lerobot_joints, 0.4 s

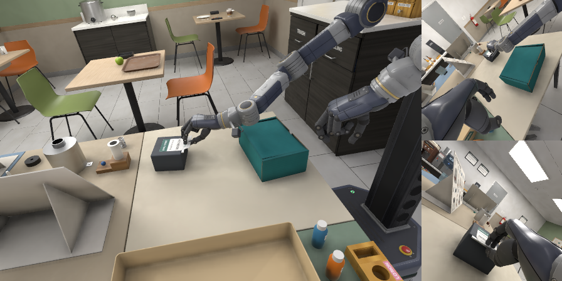R joints 0 58 -69 35 -30 -45 97, 781 -83 866, 61 -14 -78, 76 -17 62, 2, tips 15 40 123, 23 56 125, 6 58 126, -10 40 59, -21 40 53. L joints 71 61 -66 121 68 -87 7, 421 222 1001, 0 0 -100, -87 50 0, 39, tips 15 -20 124, 24 -74 125, 7 -74 125, -10 -40 66, -21 -39 60. Torso joints 571. Base. Camera 779 657 1363, -9 -82 -57, -98 18 -11
{"right_j1.pos": -0.1, "right_j2.pos": 57.8, "right_j3.pos": -68.9, "right_j4.pos": 35.3, "right_j5.pos": -29.7, "right_j6.pos": -45.2, "right_j7.pos": 97.0, "right_grip.pos": 2, "right_thumb_x.pos": 14.6, "right_thumb_y.pos": 40.2, "right_thumb_z.pos": 122.9, "right_index_x.pos": 23.2, "right_index_y.pos": 56.0, "right_index_z.pos": 125.1, "right_middle_x.pos": 5.9, "right_middle_y.pos": 58.1, "right_middle_z.pos": 125.7, "right_ring_x.pos": -9.6, "right_ring_y.pos": 40.2, "right_ring_z.pos": 58.5, "right_little_x.pos": -21.3, "right_little_y.pos": 40.3, "right_little_z.pos": 53.1, "left_j1.pos": 70.8, "left_j2.pos": 60.7, "left_j3.pos": -65.9, "left_j4.pos": 120.8, "left_j5.pos": 68.3, "left_j6.pos": -86.9, "left_j7.pos": 7.0, "left_grip.pos": 41, "left_thumb_x.pos": 15.2, "left_thumb_y.pos": -19.7, "left_thumb_z.pos": 124.2, "left_index_x.pos": 23.7, "left_index_y.pos": -73.8, "left_index_z.pos": 125.1, "left_middle_x.pos": 6.6, "left_middle_y.pos": -74.1, "left_middle_z.pos": 125.0, "left_ring_x.pos": -9.7, "left_ring_y.pos": -40.3, "left_ring_z.pos": 66.2, "left_little_x.pos": -21.5, "left_little_y.pos": -39.1, "left_little_z.pos": 59.6, "t1.pos": 570.5, "forward.pos": 0.0, "left.pos": 0.0, "turn_left.pos": 0.0}

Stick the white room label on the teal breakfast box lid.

{"right_j1.pos": -0.1, "right_j2.pos": 58.0, "right_j3.pos": -68.6, "right_j4.pos": 35.3, "right_j5.pos": -28.9, "right_j6.pos": -45.1, "right_j7.pos": 96.1, "right_grip.pos": 0, "right_thumb_x.pos": 16.0, "right_thumb_y.pos": 48.8, "right_thumb_z.pos": 120.3, "right_index_x.pos": 21.8, "right_index_y.pos": 48.1, "right_index_z.pos": 122.3, "right_middle_x.pos": 5.4, "right_middle_y.pos": 49.4, "right_middle_z.pos": 121.7, "right_ring_x.pos": -10.4, "right_ring_y.pos": 40.9, "right_ring_z.pos": 57.8, "right_little_x.pos": -21.2, "right_little_y.pos": 40.8, "right_little_z.pos": 51.7, "left_j1.pos": 70.7, "left_j2.pos": 60.7, "left_j3.pos": -65.8, "left_j4.pos": 120.7, "left_j5.pos": 68.3, "left_j6.pos": -87.0, "left_j7.pos": 7.0, "left_grip.pos": 41, "left_thumb_x.pos": 15.4, "left_thumb_y.pos": -19.8, "left_thumb_z.pos": 124.6, "left_index_x.pos": 23.7, "left_index_y.pos": -73.8, "left_index_z.pos": 125.1, "left_middle_x.pos": 6.6, "left_middle_y.pos": -74.2, "left_middle_z.pos": 125.0, "left_ring_x.pos": -9.7, "left_ring_y.pos": -40.4, "left_ring_z.pos": 66.7, "left_little_x.pos": -21.0, "left_little_y.pos": -39.3, "left_little_z.pos": 60.2, "t1.pos": 570.3, "forward.pos": 0.0, "left.pos": 0.0, "turn_left.pos": 0.0}
